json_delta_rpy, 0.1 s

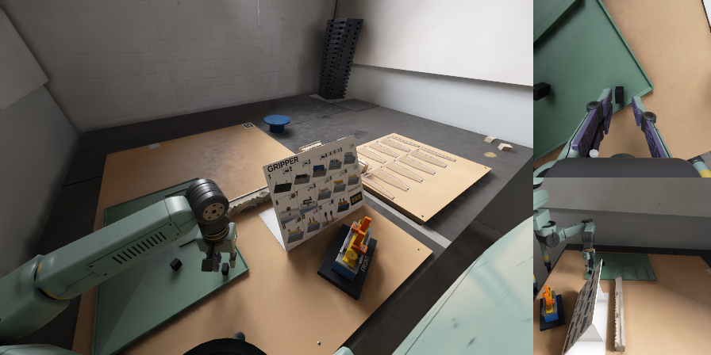R 513 -75 68, 0 0 -100, -56 -83 0, 32. Base. Camera 230 -45 577, 67 -41 -62, -52 -86 0

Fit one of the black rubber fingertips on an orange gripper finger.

{"arm": {"position": {"x": 0.5, "y": 0.9, "z": -3.6}, "rotation": {"roll": -0.1, "pitch": -0.2, "yaw": 0.2}}}
